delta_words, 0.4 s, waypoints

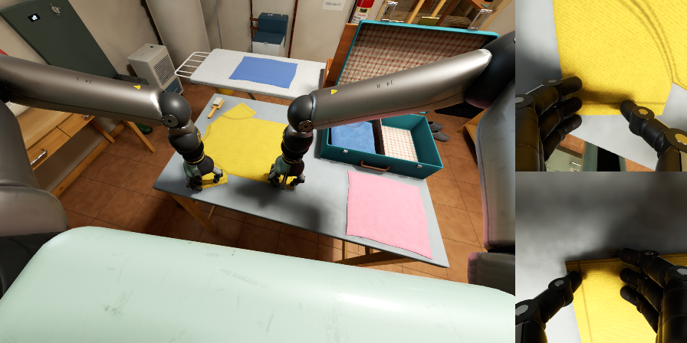R 101 558 303, 0 100 0, -96 0 27, 39, tips 0 -29 145, 23 28 146, 0 27 146, -23 27 146. L -186 558 302, -1 100 -1, 98 1 19, 39, tips 0 29 144, 23 -28 146, 0 -28 146, -23 -28 146. Base. Head 8 58. Camera 577, 0 85 53, 100 0 0

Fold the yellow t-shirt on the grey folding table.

R right 0 tipaway 0 open 1t500500500i500501500m500501500r500501500 L left 1 up 1 open 1t500500501i500500501m500500501r500500500
